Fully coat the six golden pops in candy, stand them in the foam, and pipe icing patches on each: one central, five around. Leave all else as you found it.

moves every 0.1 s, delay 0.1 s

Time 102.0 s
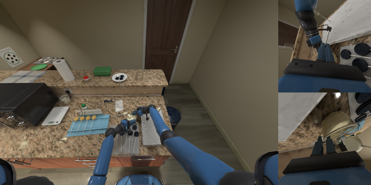C543 R482701385425563521456478413015e540636299 L490681354569538562497587451003e443656238

hold
hold
hold
hold
hold
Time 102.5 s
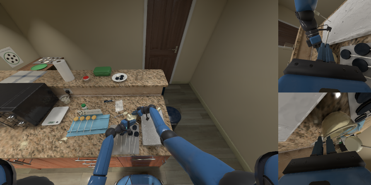C543 R482701385425563521456478413015e540636299 L490681354569538562497587451003e443656238

hold
hold
hold
hold
hold
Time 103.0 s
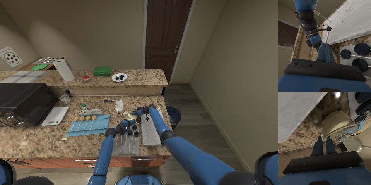C543 R482701385425563521456478413015e540636299 L490681354569538562497587451003e443656238

hold
hold
hold
hold
hold
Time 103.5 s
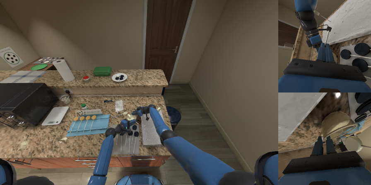C543 R482701385425563521456478413015e540636299 L490681354569538562497587451003e443656238

hold
hold
hold
hold
hold
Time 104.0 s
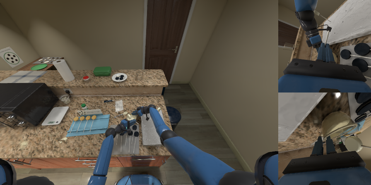C543 R482701385425563521456478413015e540636299 L490681354569538562497587451003e443656238

hold
hold
hold
hold
hold
